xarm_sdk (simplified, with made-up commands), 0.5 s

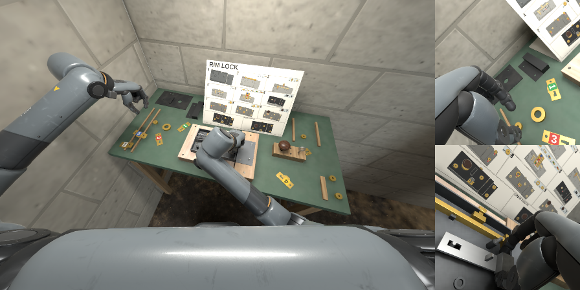R 455 -75 917, -2 -16 -99, 86 -51 7, 10, tips 15 28 123, 25 65 125, 6 45 63, -14 43 56. L 563 300 1053, -1 1 -100, -91 42 1, 11, tips 17 -27 124, 25 -65 125, 6 -44 75, -13 -40 67. Base. Camera 121 -1 1452, 55 -1 -84, -1 -100 0
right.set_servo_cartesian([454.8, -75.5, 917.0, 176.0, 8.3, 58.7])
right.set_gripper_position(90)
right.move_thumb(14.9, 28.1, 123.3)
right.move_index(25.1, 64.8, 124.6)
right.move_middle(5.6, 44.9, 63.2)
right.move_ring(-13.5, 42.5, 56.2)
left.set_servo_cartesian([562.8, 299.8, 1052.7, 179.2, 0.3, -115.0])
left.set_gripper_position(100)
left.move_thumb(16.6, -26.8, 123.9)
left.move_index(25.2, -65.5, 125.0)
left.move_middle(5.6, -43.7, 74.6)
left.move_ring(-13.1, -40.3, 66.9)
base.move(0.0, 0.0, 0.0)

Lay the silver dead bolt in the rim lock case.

right.set_servo_cartesian([454.5, -76.3, 905.9, 176.0, 8.2, 58.7])
right.set_gripper_position(2)
right.move_thumb(21.5, 53.5, 115.1)
right.move_index(23.2, 40.2, 114.7)
right.move_middle(5.6, 44.9, 63.1)
right.move_ring(-13.4, 42.2, 56.4)
left.set_servo_cartesian([562.7, 299.9, 1052.8, 179.2, 0.3, -115.0])
left.set_gripper_position(95)
left.move_thumb(16.5, -26.9, 123.9)
left.move_index(24.7, -64.9, 124.9)
left.move_middle(5.6, -43.5, 74.3)
left.move_ring(-13.2, -40.2, 66.6)
